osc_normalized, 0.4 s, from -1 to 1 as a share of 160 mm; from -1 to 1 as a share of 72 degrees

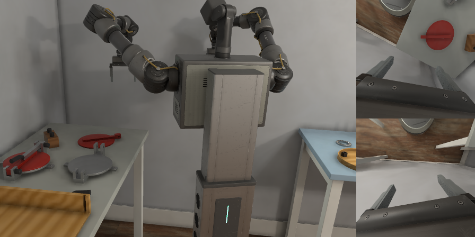R 591 -145 354, 0 0 -100, 0 100 0, 110. L 515 380 314, 0 0 -100, 0 100 0, 110. Base. Camera -1198 412 688, 93 -18 -33, -18 -98 4

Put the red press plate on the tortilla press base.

[0.000, 0.000, 0.000, 0.000, 0.000, 0.000, -1.00, 0.000, 0.000, 0.000, 0.000, 0.000, 0.000, -1.00, -0.001, 0.000, 0.203]
